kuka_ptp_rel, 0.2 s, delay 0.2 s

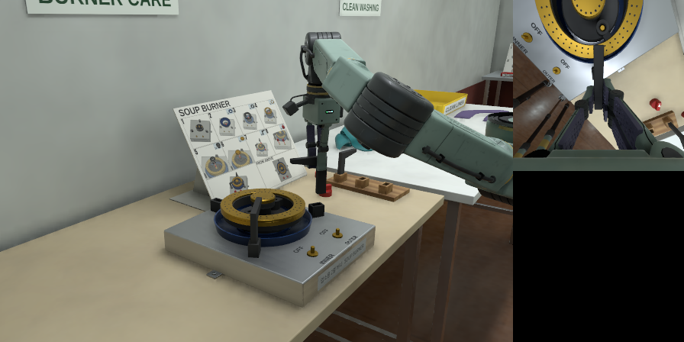R joints -72 112 69 115 61 98 -105, 614 56 179, 0 -1 -100, 83 -55 0, 12. Torso joints 589. Base. Camera 102 916 479, 60 -74 -31, -78 -63 -1

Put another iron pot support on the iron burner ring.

PTP_REL {A1 -0.32, A2 -0.06, A3 0.08, A4 0.46, A5 0.37, A6 -0.47, A7 -0.45}
GRIP(0.0)
